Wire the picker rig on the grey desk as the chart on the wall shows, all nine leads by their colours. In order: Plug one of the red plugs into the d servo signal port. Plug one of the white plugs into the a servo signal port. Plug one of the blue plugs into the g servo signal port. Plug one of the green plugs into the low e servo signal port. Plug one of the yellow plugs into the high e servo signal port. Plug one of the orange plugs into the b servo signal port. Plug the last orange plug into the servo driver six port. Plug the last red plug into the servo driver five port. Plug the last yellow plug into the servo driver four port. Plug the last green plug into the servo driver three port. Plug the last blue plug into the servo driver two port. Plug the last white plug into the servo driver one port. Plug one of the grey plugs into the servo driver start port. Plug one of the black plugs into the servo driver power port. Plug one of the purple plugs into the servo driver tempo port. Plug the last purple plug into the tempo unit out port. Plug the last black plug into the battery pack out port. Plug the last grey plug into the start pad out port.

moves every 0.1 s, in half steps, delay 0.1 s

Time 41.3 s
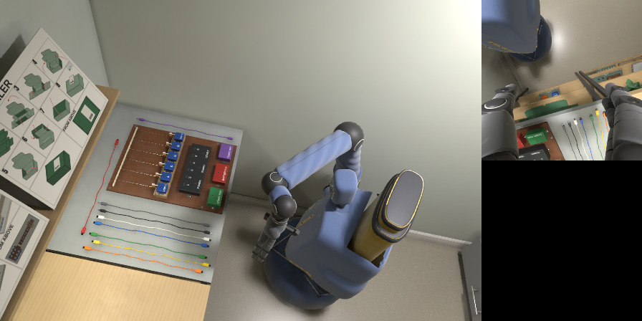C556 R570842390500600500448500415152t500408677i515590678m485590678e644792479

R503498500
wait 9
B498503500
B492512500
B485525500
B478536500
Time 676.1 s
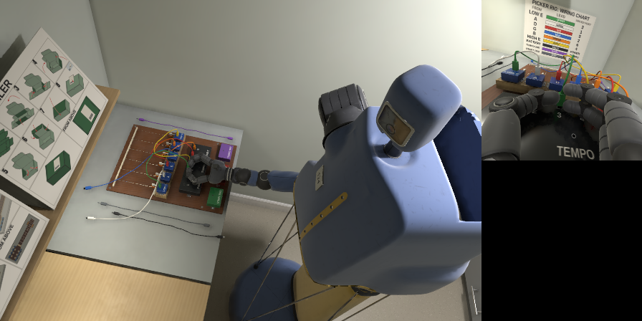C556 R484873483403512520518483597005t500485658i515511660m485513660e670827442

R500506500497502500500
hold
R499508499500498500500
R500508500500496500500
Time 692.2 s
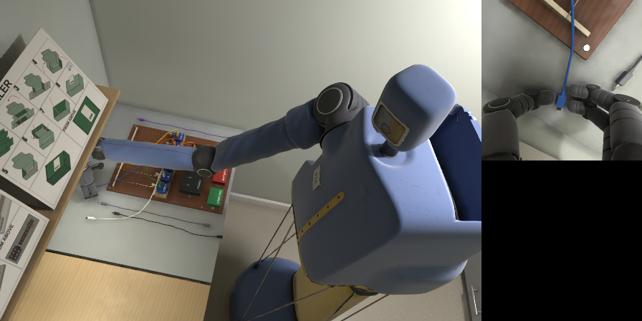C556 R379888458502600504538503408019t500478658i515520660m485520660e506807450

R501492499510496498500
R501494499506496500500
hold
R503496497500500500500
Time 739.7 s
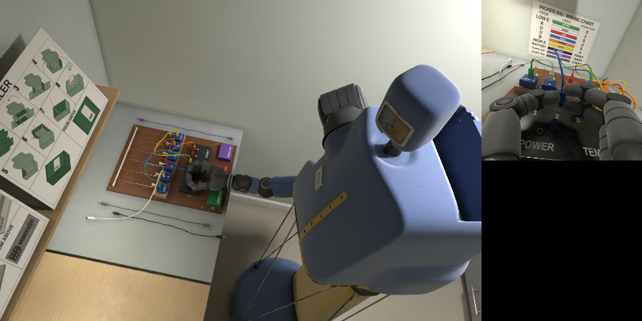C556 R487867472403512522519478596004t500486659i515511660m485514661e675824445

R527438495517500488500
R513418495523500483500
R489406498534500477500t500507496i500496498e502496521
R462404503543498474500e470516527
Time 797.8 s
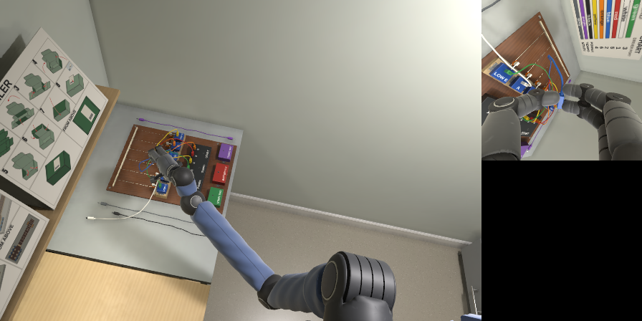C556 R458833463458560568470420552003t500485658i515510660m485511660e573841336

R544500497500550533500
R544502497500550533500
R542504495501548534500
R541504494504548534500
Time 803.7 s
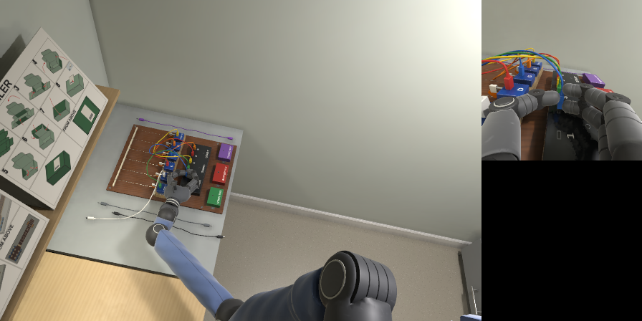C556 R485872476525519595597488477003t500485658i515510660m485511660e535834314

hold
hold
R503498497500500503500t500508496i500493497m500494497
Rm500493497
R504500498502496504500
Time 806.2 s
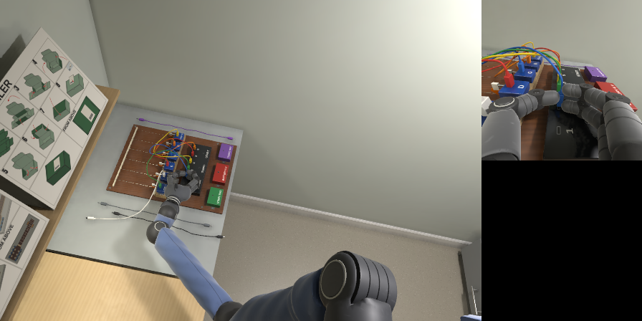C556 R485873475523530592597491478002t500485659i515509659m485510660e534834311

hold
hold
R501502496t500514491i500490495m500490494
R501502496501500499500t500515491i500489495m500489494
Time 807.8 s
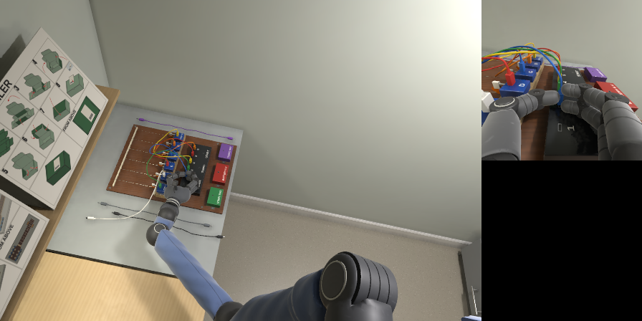C556 R485874475524526594597491478001t500485659i515508659m485510660e534834312

R503510497497504500500
R501510496497504500500
R503512494497500500500
R503512494499496499500
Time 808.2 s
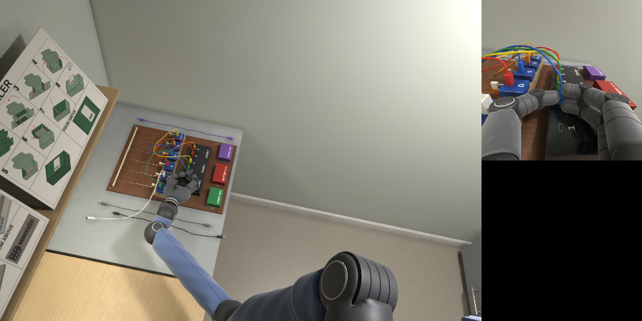C556 R485874475526528593597491475001t500485660i515508659m485510660e533833313

R504512496499498499500
R504514496
hold
hold
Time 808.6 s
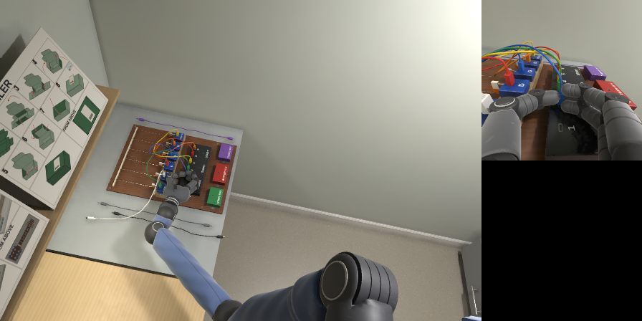C556 R484874475525528593597491476001t500485660i515508659m485510660e533833313

R503508497
R503504497
R503500497
R503498497500500500500
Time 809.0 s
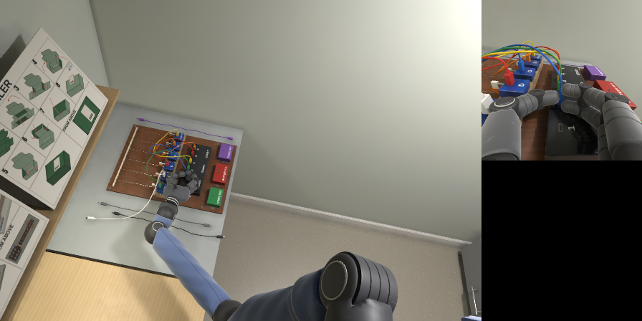C556 R484874475525528592597491476001t500485660i515508659m485510660e533833312

R503496497
hold
R503496497500500500500t500512492i500494496m500493496
Rt500502497i500503499m500502499
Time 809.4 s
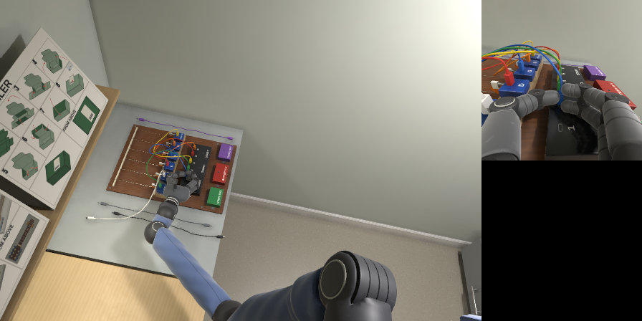C556 R485874475525529592597491476001t500485660i515508659m485510660e533833312

R501496499t500496499i500509500m500508500
Rt500495499i500509501m500509500
Rt500494500i500508501m500508501
Rt500498500i500503501m500503501
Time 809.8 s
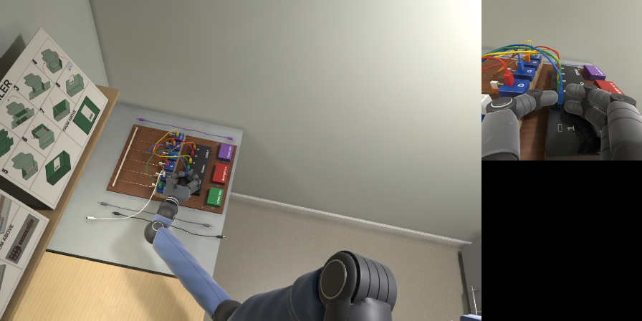C556 R485874475525529592597490476015t500481659i515518660m485518660e533833312

hold
Rm500499500
R501494499
R501490499
R501490499
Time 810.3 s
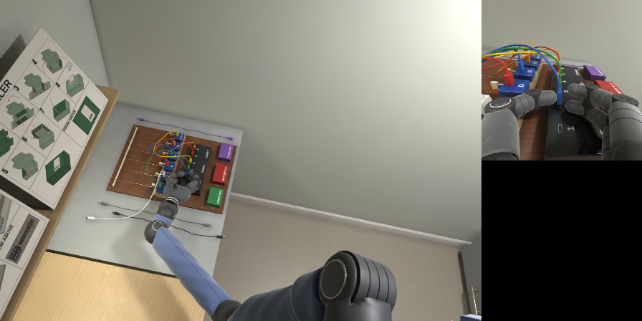C556 R485873475525529592597490476016t500480658i515519660m485518660e533833312

R501492501
hold
R501494501
R503496500
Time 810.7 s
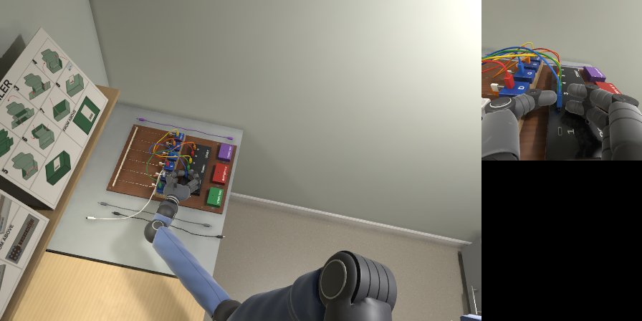C556 R485873475525529592597490476016t500480658i515519660m485518660e533833312

hold
hold
hold
R501496499492498500500
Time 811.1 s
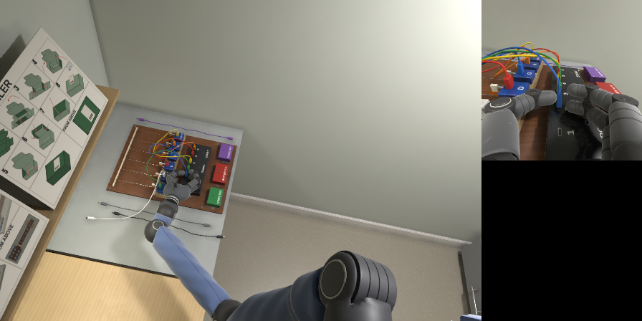C556 R485873476525529592597490476016t500480659i515519660m485518660e533833312

R501494501483496501500
R502494504479496502500
R503496503479498502500
R501496501486498501500
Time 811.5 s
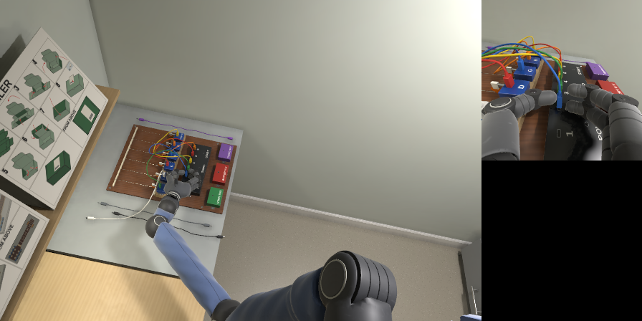C556 R485873476523540589597489480016t500480659i515518660m485518660e532833312

hold
hold
hold
Rt500505500i500495500m500495500
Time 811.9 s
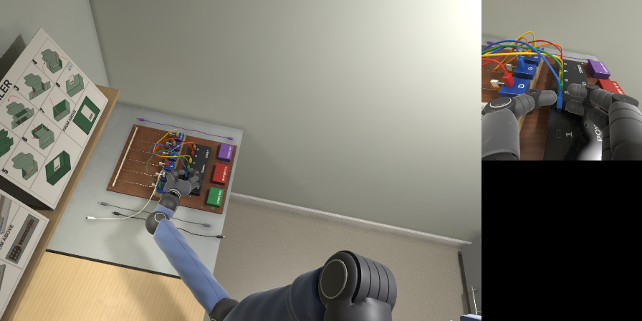C556 R485873477522543587597488481016t500480659i515518660m485518660e531832313

hold
Ri500495500m500495500
Rt500504500i500495500m500495500
Ri500495500m500495500
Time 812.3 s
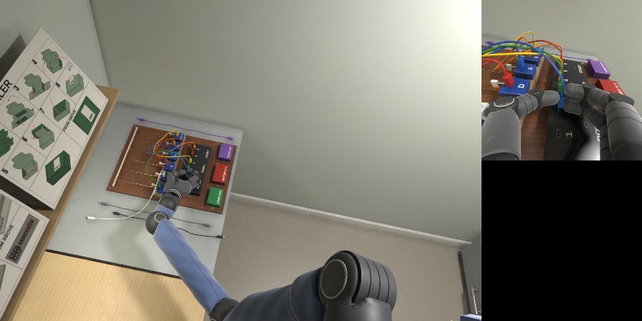C556 R485873476522543587597488481005t500485659i515513660m485513660e531832313

Rt500498500i500495500m500500499
Ri500494499m500501499
Rt500504498i500497498m500496498
Rt500510495i500494496m500492497
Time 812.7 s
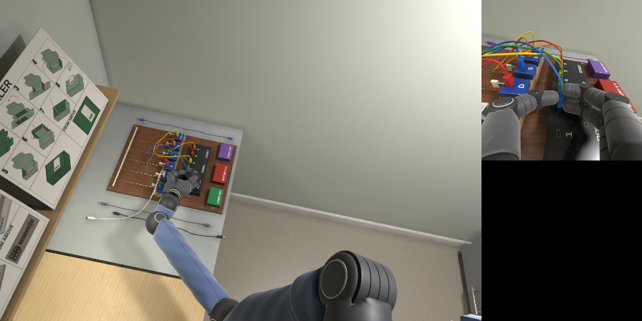C556 R485873477522543587597488481004t500484659i515509661m485512660e531832313

Rt500512494i500493495m500490496
hold
Rt500511494
R503498497504500498500
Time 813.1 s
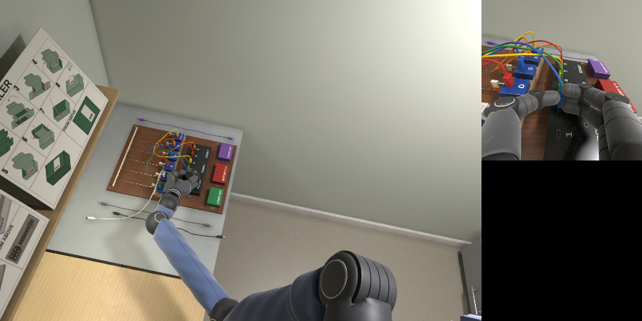C556 R485873476522544587597488481002t500486659i515509660m485511660e531832313

R503498494510500498500t500512493i500492495m500490495
R503500494515500498500i500491495
R503500494518500498500t500514491i500490494m500488494
R502500491520500496500t500515491i500489494
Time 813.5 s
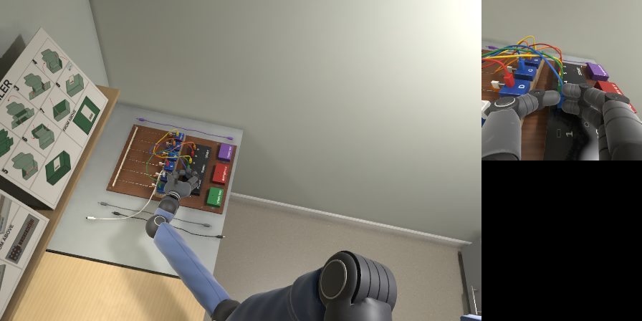C556 R485872476523535591597488480001t500486659i515509660m485511660e533833312

R501502493517500496500
R503502494513500498500
R503502494507500498500
R503502497504500498500
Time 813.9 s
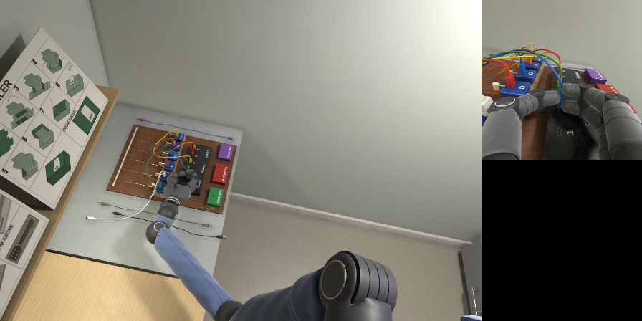C556 R484872475524526594597489479001t500486659i515509660m485511660e535834312

hold
hold
hold
R503502497503500500500t500516490i500487493m500486493
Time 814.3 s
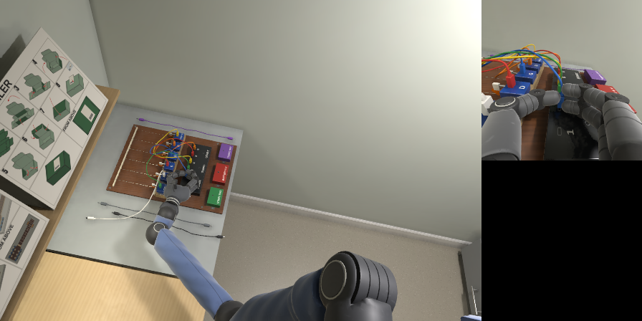C556 R484872475524525594597489478001t500486659i515509660m485511660e535834312

R504504496504500501500t500518488i500487492m500485492
R504506496504498501500i500486492
R504506496504496501500
R504508496504500501500
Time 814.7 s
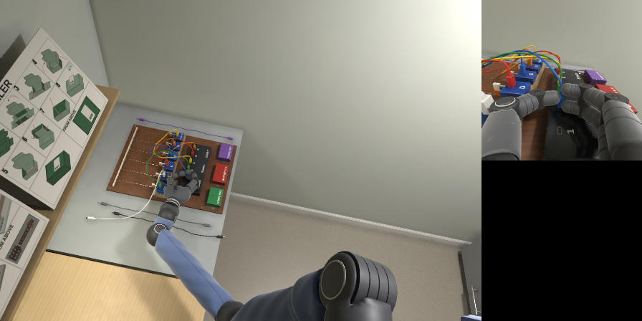C556 R484873475522523595597490479001t500486659i515508660m485511660e536835312

R503508497504506501500
R503510497501502501500
R503508497500496500500
R504506498500498500500
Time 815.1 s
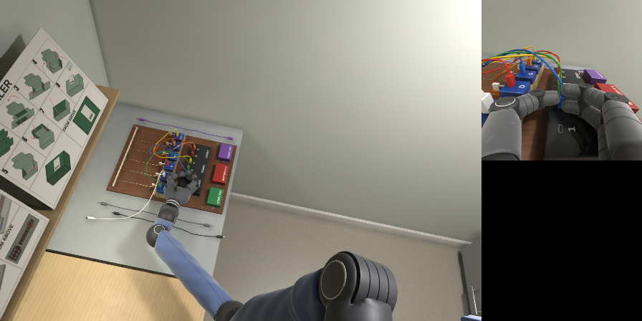C556 R484874475523522595597492478001t500486659i515508660m485511660e536835312

hold
hold
R503502497
R503498497i500487492
R503496497t500513491i500492494m500490494
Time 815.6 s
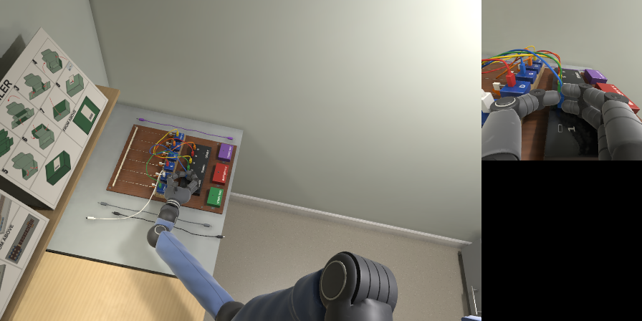C556 R484874475523522595597492478001t500486659i515508660m485511660e536834312

Rt500502497i500502499m500500498
R503494497t500495500i500509501m500507500
Rt500494500i500510501m500507500
Rt500494500i500509501m500507501
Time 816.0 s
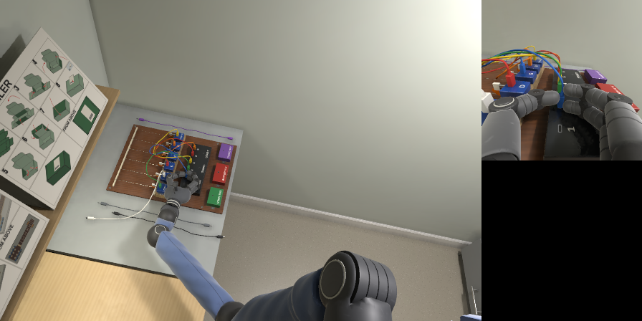C556 R485873475523522595597492478010t500483659i515515660m485516660e536835311

R503492497499500499500i500504500m500503500
R500490494t500499500i500501500
R500488492499500501500i500499500
R501490493t500501500
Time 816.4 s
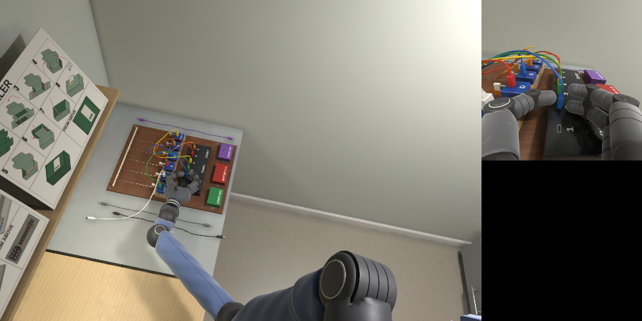C556 R484872474523523595597491478017t500480659i515519660m485519660e536835310

hold
hold
hold
R499480480497496492500
R497460459494492483500t500498500i500502500m500502500e522510476
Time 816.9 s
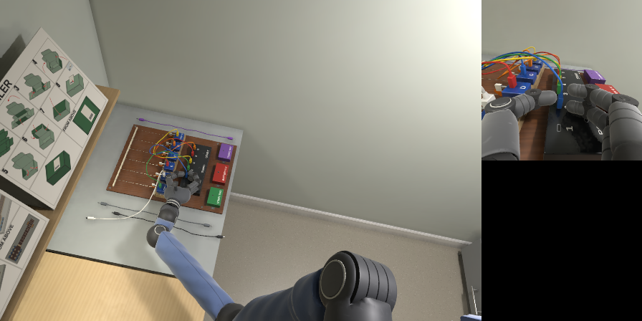C556 R484872474523523595597491479016t500480658i515518660m485519660e537835309

R492444441489484474500e537514466
R490438437487478467500
R488438440484472461500
R485442448484470458500
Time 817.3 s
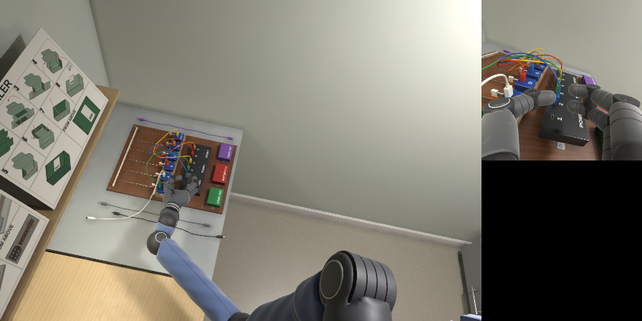C556 R482861461515528595595469493019t500478659i515520660m485520660e546838300

R481448453486468457500
R480452457487466455500
R479456461488464457500
R476458464490464458500
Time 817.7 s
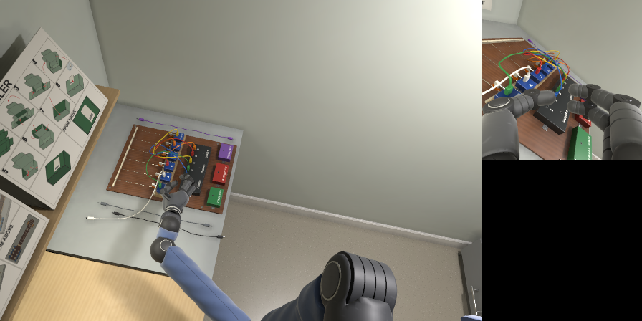C556 R477851452502535594578441520019t500478659i515520660m485520660e555841297

R476466467493464458500
R473468467493462458500e528508520
R472474469494462459500
R469476472496460461500
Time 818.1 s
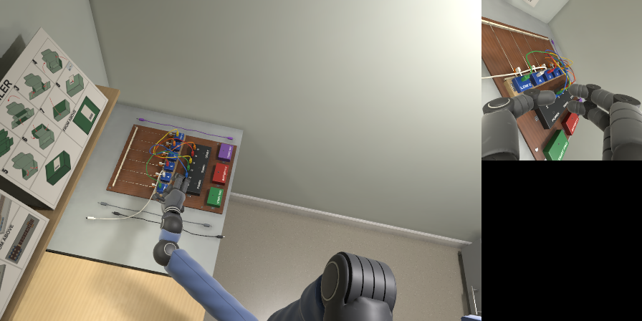C556 R471844444490542590548423542020t500478659i515520660m485520660e561842299

R466478474496460461500
R465482473496460461500
R465484476498458460500
R464488477500458462500
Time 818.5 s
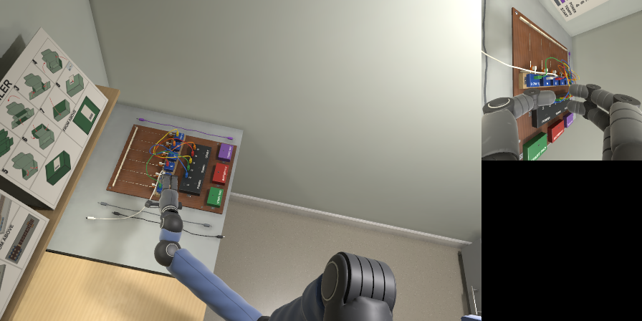C556 R463841439478550584509415552020t500478659i515520660m485520660e564843305

R464490477501458463500
R461490478501456463500e515502555
R461494480501456463500
R461496483503456465500
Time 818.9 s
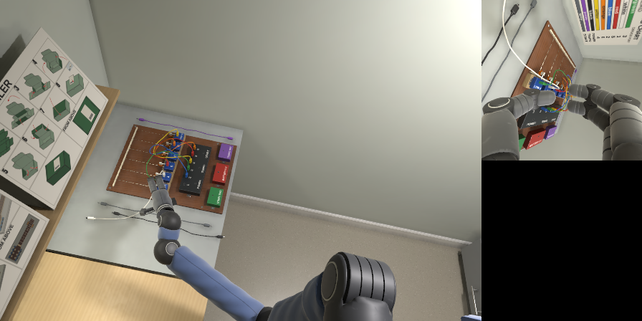C556 R455840434468556576469418548020t500478659i515520660m485520660e566843315

R461498483504454466500
R461500483503454467500
R460500485503454467500
R458502486506454467500
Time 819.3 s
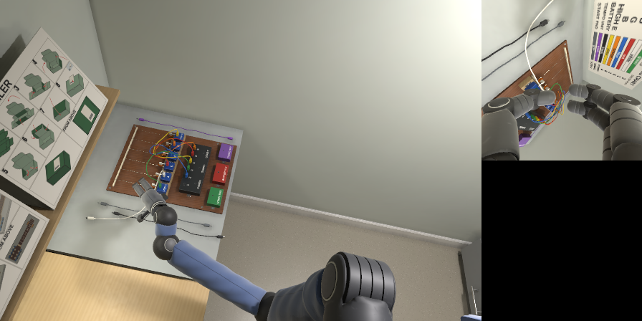C556 R446841431460564566436429529020t500478659i515520660m485520660e569842328

R457504488506452467500
R457506488504452469500
R457506488505452472500
R457508488506450473500
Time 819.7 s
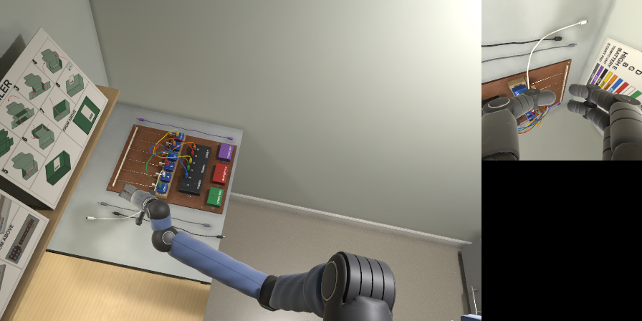C556 R436843428456571555415447501020t500478659i515520660m485520660e569840338

R456512489506450473500
R456514489506450473500
R454516491506450473500
R453516492505450474500
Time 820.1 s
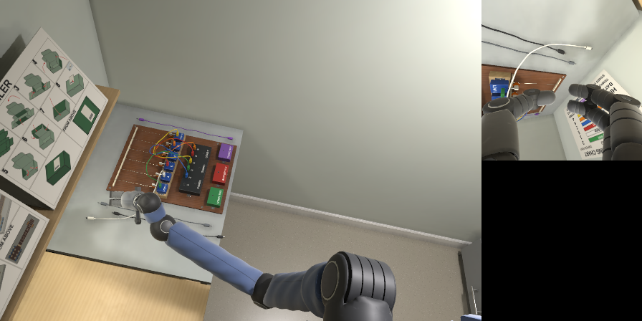C556 R427847426455578543412468466020t500478659i515520660m485520660e561839337

R453518492505450474500
R454522491505450474500
R454524493505450474500
R453524492503448476500
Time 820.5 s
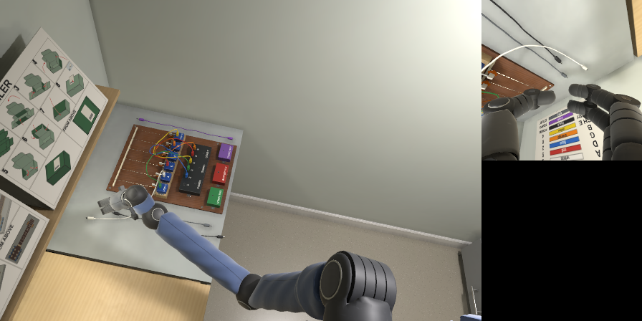C556 R416853424458586530425487435020t500478659i515520660m485520660e547835336

R452526493503448476500
R452530493503448476500
R453534495502448477500
R452538493501450479500
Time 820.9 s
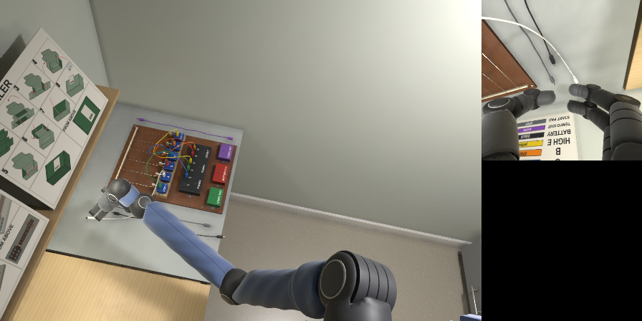C556 R406860423466592518454501411020t500478659i515520660m485520660e532828340

R449542494499450477500
R449546496498450476500
R453550498495454479500
R459550497494462480500e427430550
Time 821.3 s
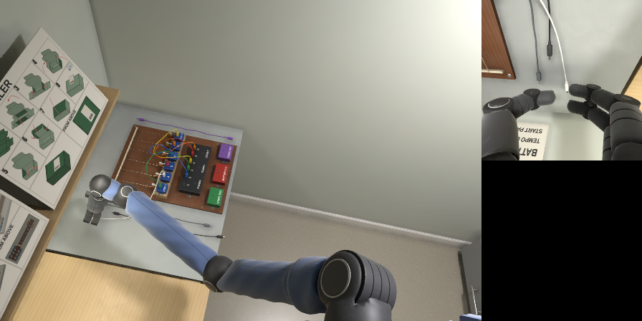C556 R395871422478597507490505401020t500478659i515520660m485520660e517817350

R467544497495472482500e435432546
R476534497495480485500e445436545
R489524498498488490500
R494510500500494494500
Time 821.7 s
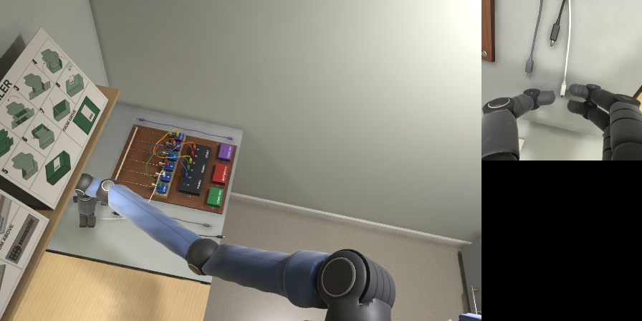C556 R388881422491600499510500401020t500478659i515520660m485520660e507805357

R500504497
hold
hold
hold
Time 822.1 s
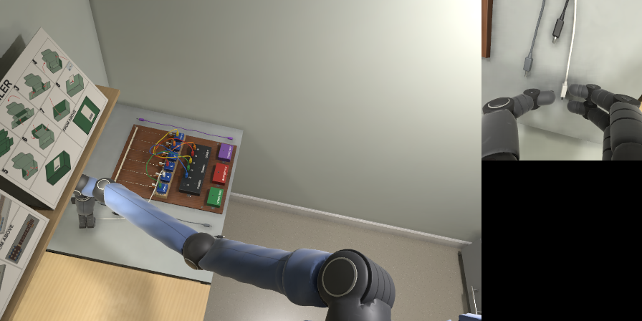C556 R388883422493600499512500401020t500478659i515520660m485520660e506804358

R503496497
R506498497
R508500497
R511502497
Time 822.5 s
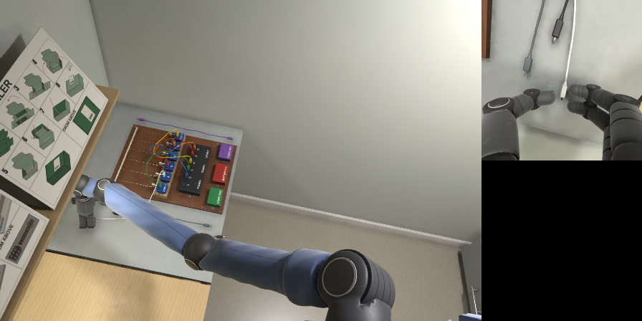C556 R388883422492600499512500401020t500478659i515520660m485520660e506805358

R511502497500498500500
R511500497
R510500495
R510502495
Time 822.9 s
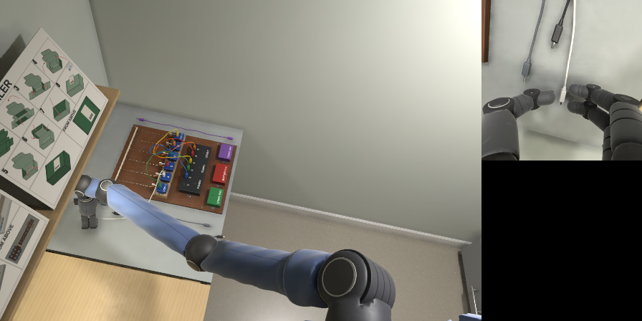C556 R390884422492600499513500401020t500478659i515520660m485520660e508807357

R510502495
R510500498
R508500497
R503502497
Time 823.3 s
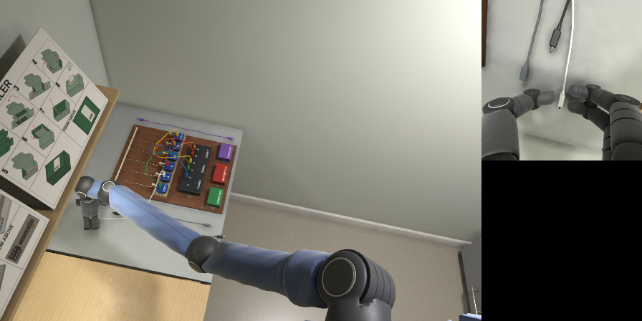C556 R392885421492600499513500401020t500478659i515520660m485520660e509808357

R498502496
R497502497
R497502497
R497502497
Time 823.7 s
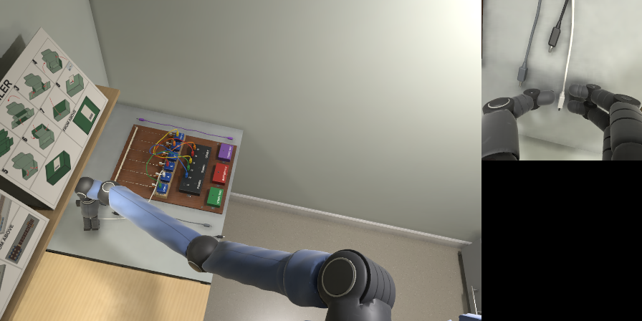C556 R391887421493600499513500401020t500478659i515520660m485520660e509807357

R496502496
R497502497
R497502497
R497502497
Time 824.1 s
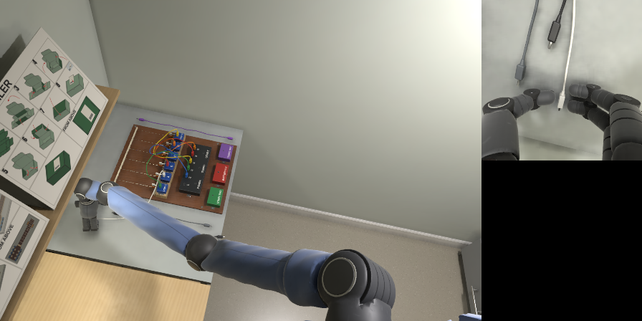C556 R390888421493600499513500401019t500478659i515520660m485520660e507806358

R497504497
R504494498
R507494498
hold
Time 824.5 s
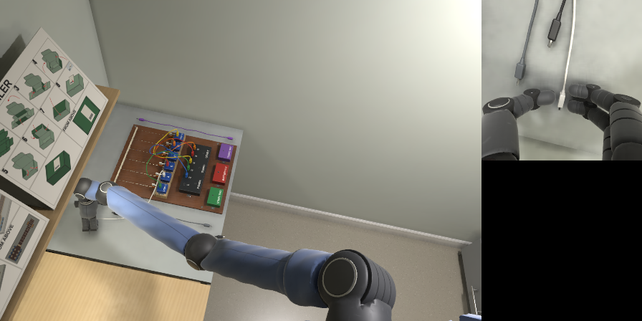C556 R390888421493600499513500401019t500479658i515520660m485520660e508806358

hold
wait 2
R503496497500502503500
R504496496t500505500i500496500m500496500
R504498496501502501500m500495500
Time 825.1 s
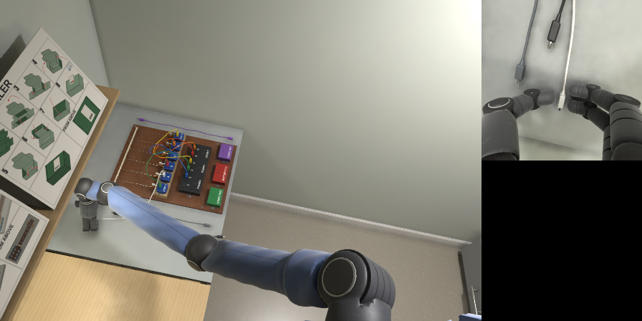C556 R390888421491600499512500401017t500479658i515519660m485520660e508807357

Rt500505500i500496500
Rt500503500i500496500m500495500
Rt500503500i500496501m500495500
Rt500503500i500496501m500495500
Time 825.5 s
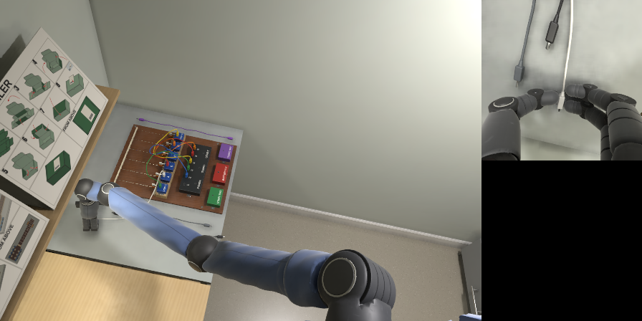C556 R390888421492600499511500401006t500485658i515514659m485514660e509807357

Rt500503500i500496501m500495500
Rt500498500i500496501m500501500
Rt500500499i500500501m500499499
Rt500503498i500499499m500497498
